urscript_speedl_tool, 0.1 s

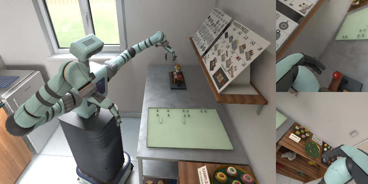R -131 437 469, 0 100 0, 89 0 -45, 81, tips 13 -10 103, 18 89 104, 3 90 105. L 243 603 1336, 0 100 -3, -86 2 50, 51, tips 13 -8 104, 20 -71 105, 6 -71 105. Base. Camera 874, -2 57 82, 100 4 0

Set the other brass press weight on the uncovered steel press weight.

halt
